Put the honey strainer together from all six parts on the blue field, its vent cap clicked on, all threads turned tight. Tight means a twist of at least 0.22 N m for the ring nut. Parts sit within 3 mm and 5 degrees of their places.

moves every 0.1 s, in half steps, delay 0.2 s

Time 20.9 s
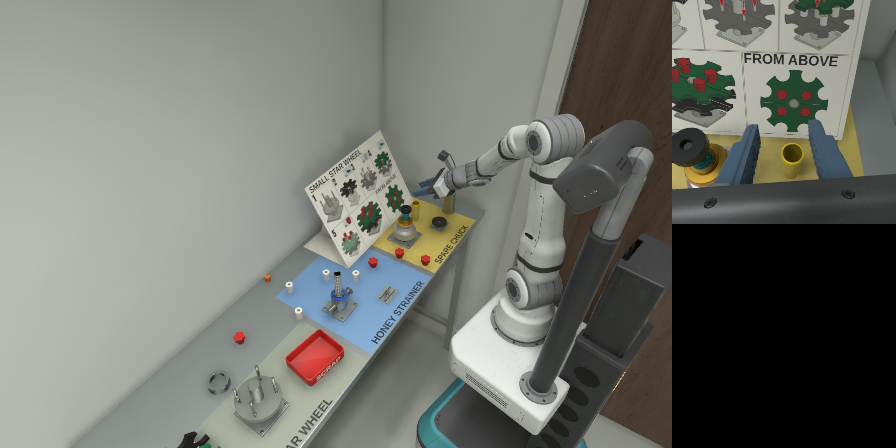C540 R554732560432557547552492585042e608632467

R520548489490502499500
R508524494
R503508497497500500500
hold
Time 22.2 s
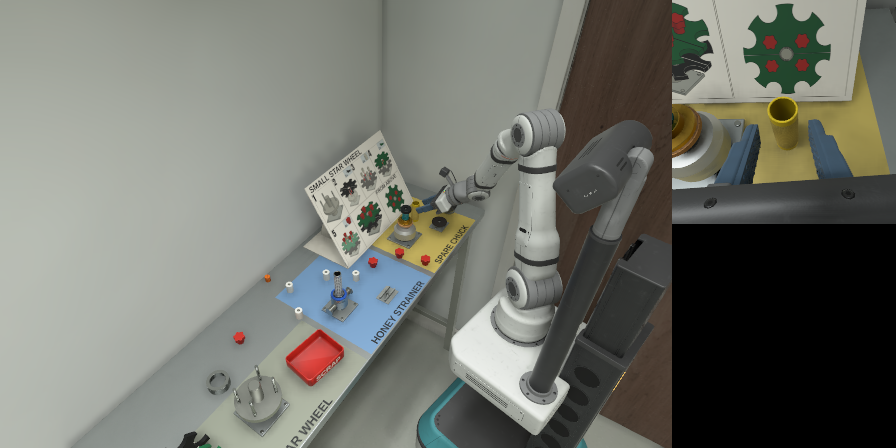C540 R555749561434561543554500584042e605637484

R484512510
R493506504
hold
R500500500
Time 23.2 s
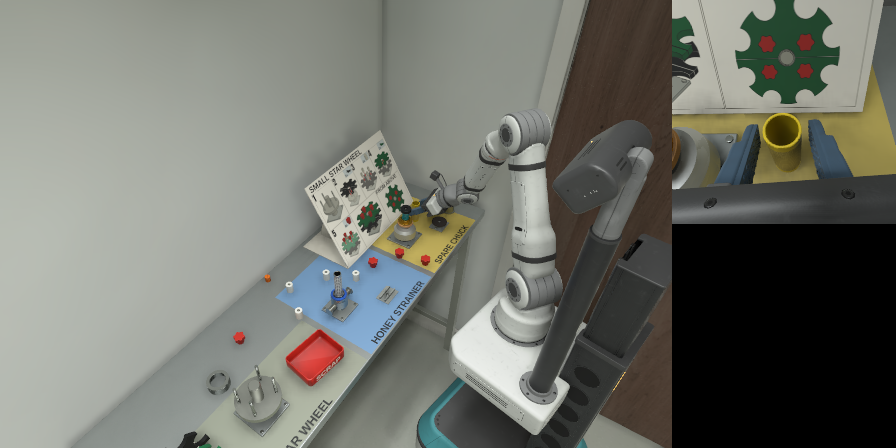C540 R550754564434561543554500584042e602640491

hold
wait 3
R500488500
R500470500
R499442496
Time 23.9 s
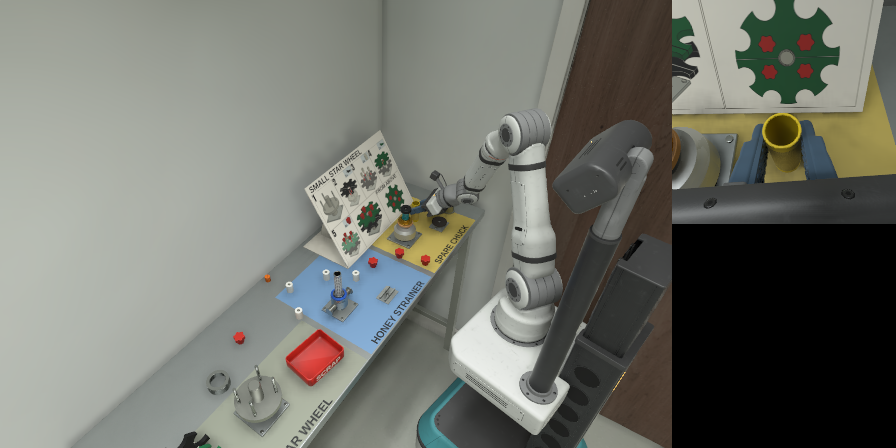C540 R550754564434561543554500584027e602640491

R496420490
R491400483500496500500
R487390476500492500500
R484388470500488500500
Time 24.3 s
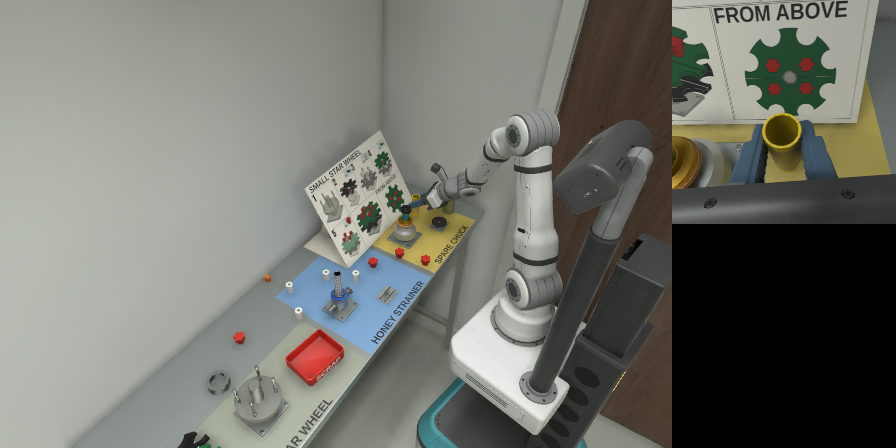C540 R550744563434561543554500584027e604636482

R479392465500482500500
R467402451500478500500
R456416434499474499500
R445436417500474500500
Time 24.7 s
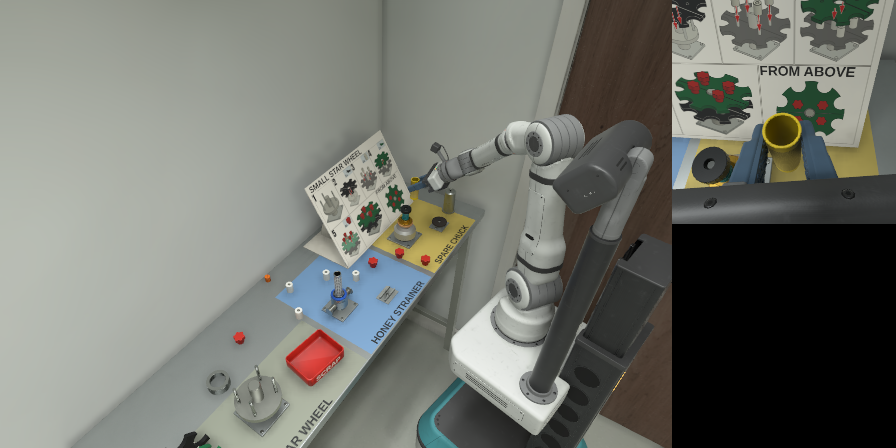C540 R546722558431561538547499588027e608631464

R439452411499474501500
R435470404499474501500
R432480401499472501500
R430490400500472500500
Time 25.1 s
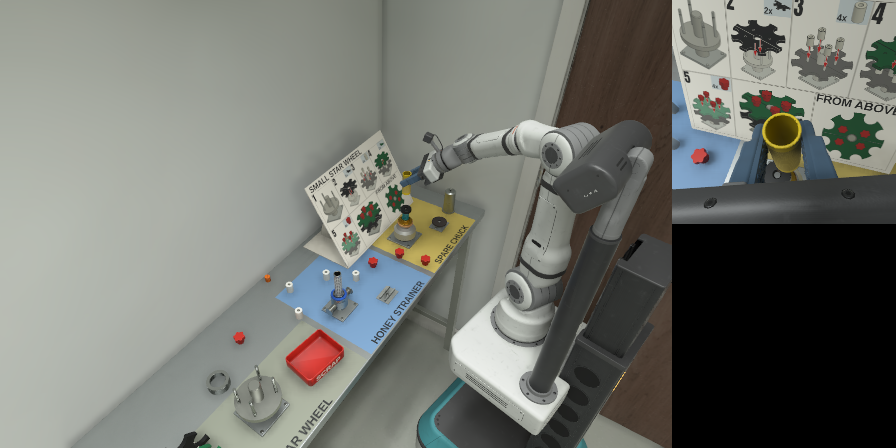C540 R536708542425562525531499595027e612630451

R430494403500472500500
R432500401500472500500
R432504401499474501500
R430508400499474501500
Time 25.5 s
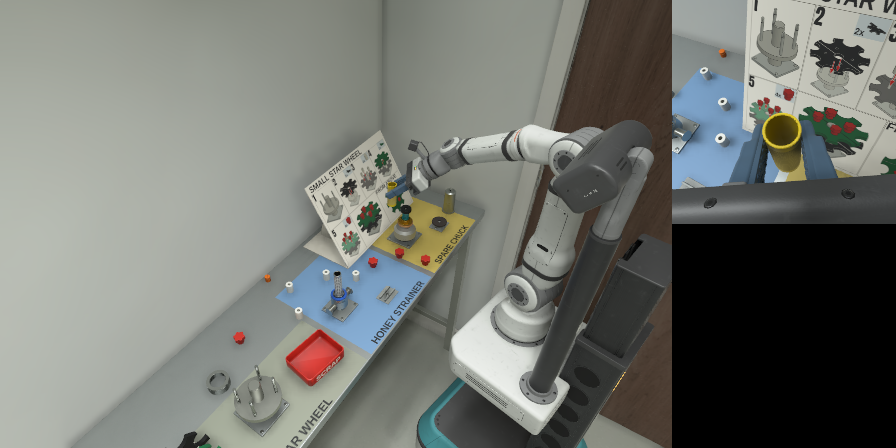C540 R524706525422562513516499599027e615630446

R430510400499474501500
R432510401500472500500
R432510401500472500500
R430510403499474501500
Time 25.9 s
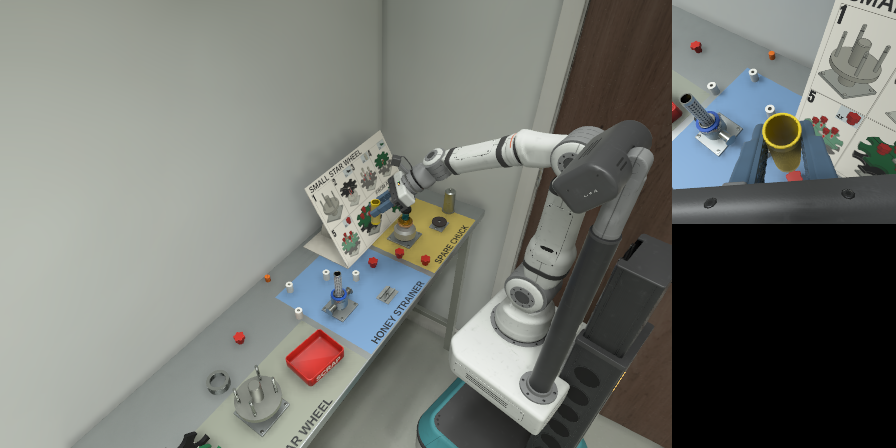C540 R508707503421562497495499600027e615630447

R430512403499476501500
R432510404499480501500
R433510405500486500500
R440514415500492500500
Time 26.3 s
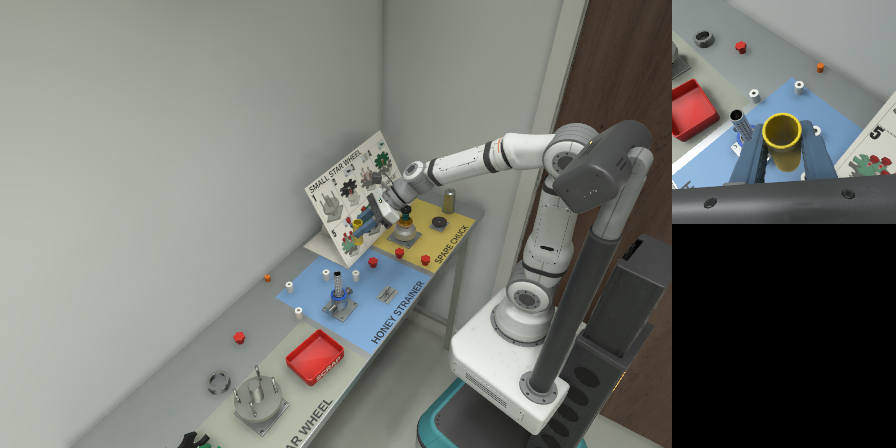C540 R497708486423562484480499598027e610630450

R450516431500494500500
R467522459
R484524482
R496518496
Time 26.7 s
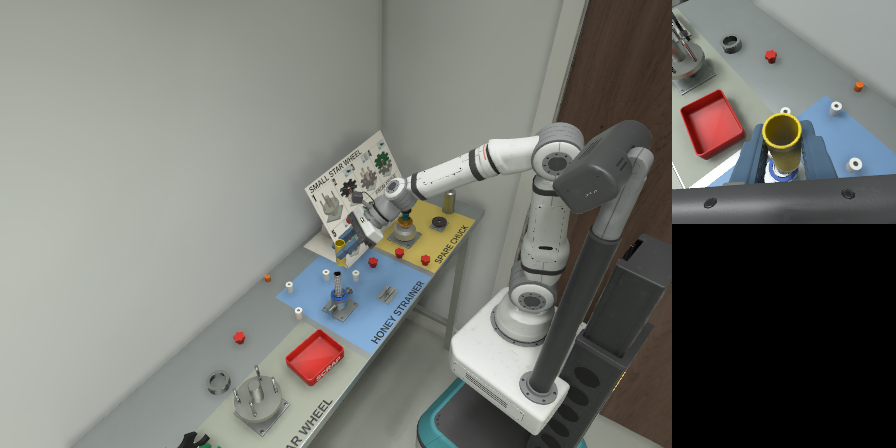C540 R483711466425562477471499596027e604631452

hold
hold
hold
R500506500
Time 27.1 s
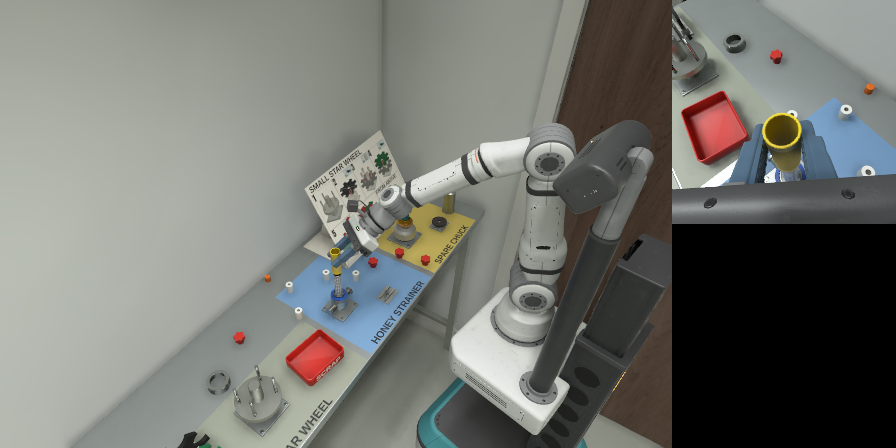C540 R481714464425562477470499595027e601631453

R500512500499500501500
R500518500
R501516501
hold
R500504500
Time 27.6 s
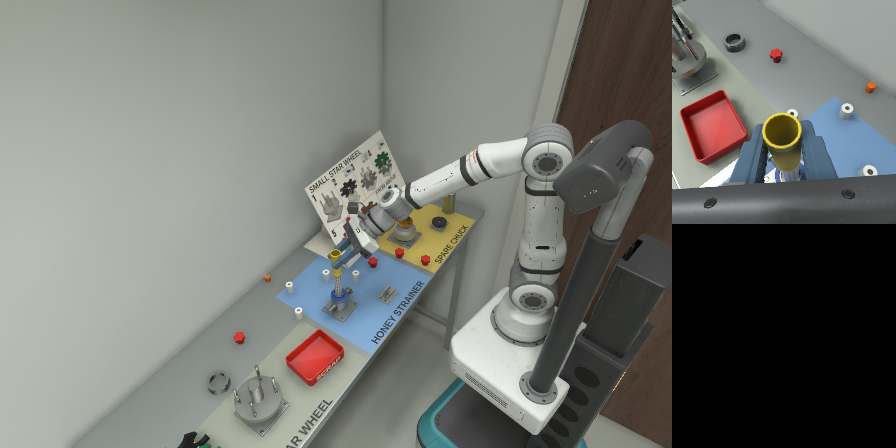C540 R481717464425561476470500595027e600631453

hold
hold
hold
R500508500
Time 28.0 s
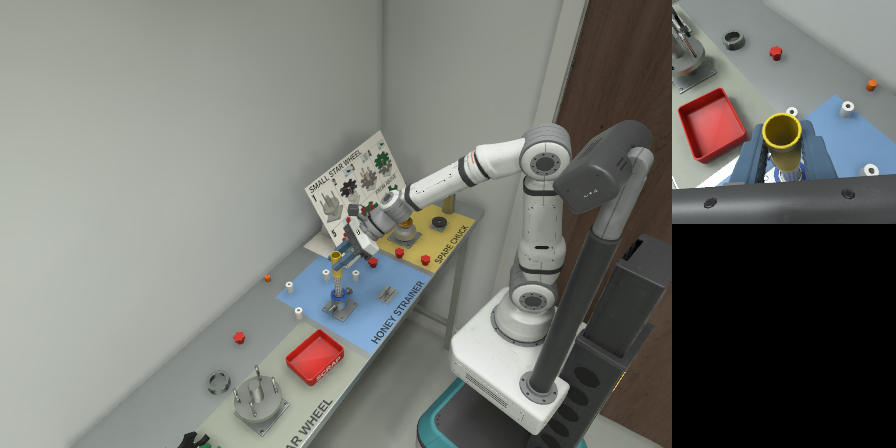C540 R481718464425561476470500595027e599631453

R500520500
R500540500
R500554500
R500564500
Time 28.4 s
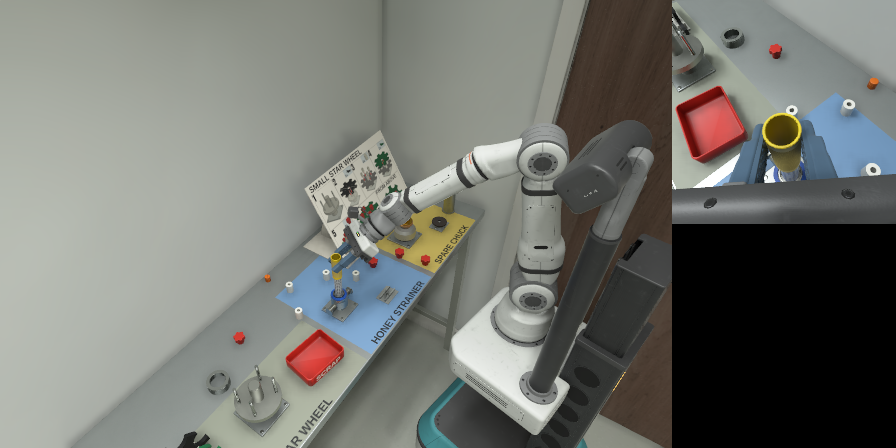C540 R481721464425561476470500595027e598631454

R500562500
R500548500
R503532500
R503518500
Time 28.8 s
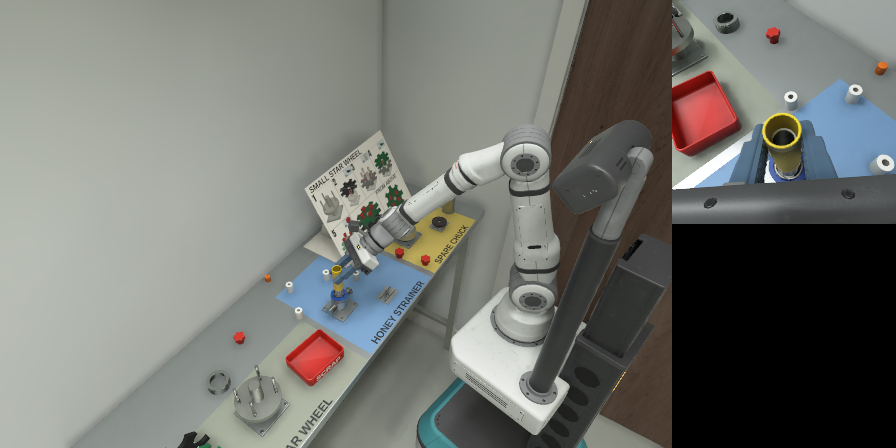C540 R481733464425561476470500595027e590633456

R500512500
R499516499
R500520500
R501516501
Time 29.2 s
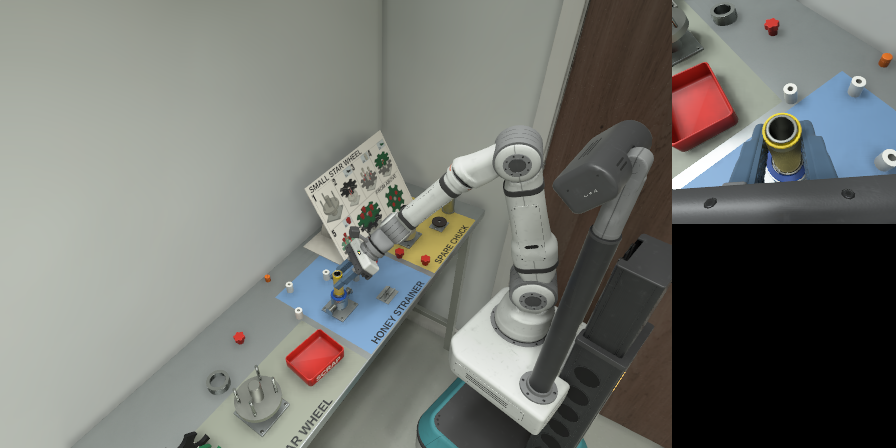C540 R481737464425561477470500595027e587634457

R501506501
hold
hold
R500500500500500500515
hold
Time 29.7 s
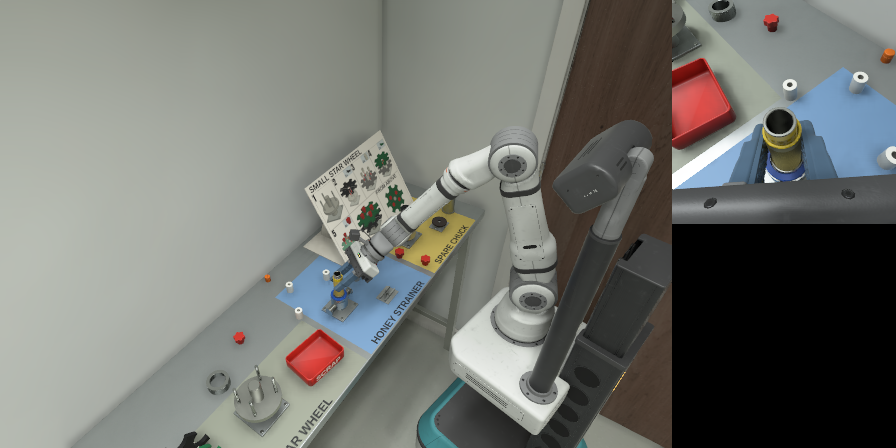C540 R481739464424561476470500595027e585635458

hold
hold
hold
hold
R506496500
